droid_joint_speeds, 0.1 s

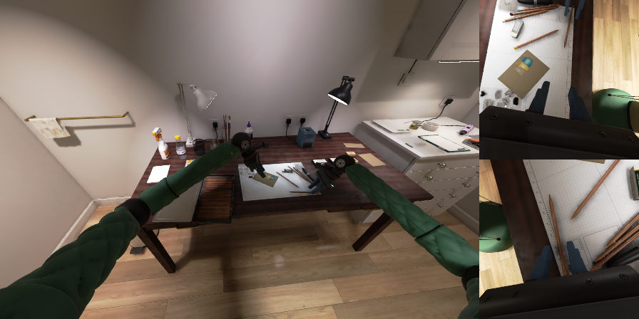R joints 14 56 -16 101 83 -84 116, 686 -463 32, 6 48 -88, 99 -13 0, 29. L joints 54 15 -60 97 -109 82 -29, 726 -189 147, -7 -51 -85, -99 13 0, 35. Torso joints 677. Camera 148 -15 698, 78 -8 -62, -10 -99 0

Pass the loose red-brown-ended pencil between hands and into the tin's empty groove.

[-0.02, -0.03, -0.02, -0.05, -0.03, 0.04, -0.05, 0.74, 0.00, 0.00, 0.00, 0.00, 0.00, 0.00, 0.00, 0.68, 0.000]
